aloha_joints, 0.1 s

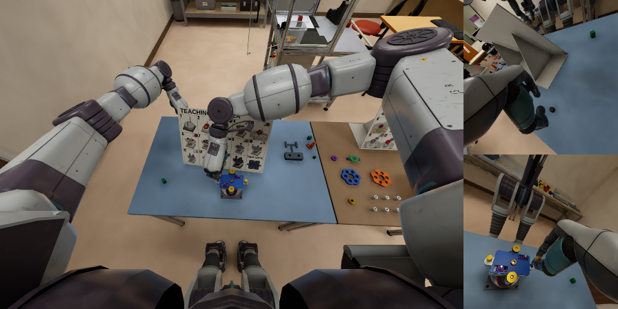R joints 93 25 -112 114 119 -60 -85, 343 56 171, -7 1 -100, -92 38 7, 0, tips 23 44 153, 27 70 155, 9 56 79. L joints 69 28 -67 43 98 -98 -122, 727 277 70, -1 -1 -100, 68 73 -1, 13, tips 24 -35 133, 26 -82 135, 9 -54 93. Torso joints 564. Base. Head 0 60. Camera 100 1 747, 50 0 -87, 0 -100 0
[1.207, 0.493, -1.161, 0.759, 1.715, -1.705, -2.124, 0.11, 0.024, -0.035, 0.133, 0.026, -0.082, 0.135, 0.009, -0.054, 0.093, 1.618, 0.438, -1.952, 1.982, 2.084, -1.047, -1.484, 0.00, 0.023, 0.044, 0.153, 0.027, 0.070, 0.155, 0.009, 0.056, 0.079, 0.564, 0.000, 0.000, 0.000, -0.001, 1.051]

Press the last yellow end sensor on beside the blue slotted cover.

[1.206, 0.492, -1.162, 0.758, 1.715, -1.704, -2.124, 0.11, 0.024, -0.034, 0.133, 0.026, -0.081, 0.135, 0.009, -0.055, 0.093, 1.588, 0.416, -1.962, 1.957, 2.066, -1.036, -1.502, 0.00, 0.029, 0.067, 0.145, 0.028, 0.048, 0.145, 0.009, 0.055, 0.079, 0.565, 0.000, 0.000, 0.000, -0.001, 1.051]
